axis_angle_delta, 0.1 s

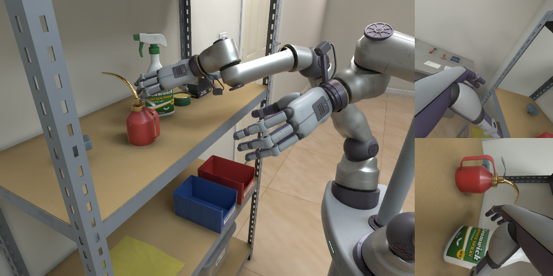R 704 -89 1188, 54 -58 -61, 76 64 6, 106, tips 17 -30 127, 30 131 127, 5 131 128, -19 130 125. L 415 248 1253, 87 -17 -47, -18 -98 2, 106, tips 16 12 135, 28 -114 137, 5 -115 138, -18 -115 134. Camera 416 772 1504, 14 -87 -47, -99 -16 0

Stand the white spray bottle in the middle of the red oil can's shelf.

right position: -2.6 1.7 1.0; rotation: 0.73 -0.18 -0.66 0.4; thumb: -0.1 -0.1 -0.2; index: 0.0 0.1 -0.1; middle: 0.0 0.2 -0.1; ring: -0.1 0.4 -0.3
left position: 0.0 0.0 0.0; thumb: 0.0 0.0 0.0; index: 0.0 0.0 0.0; middle: 0.0 0.0 0.0; ring: 0.0 0.0 0.0
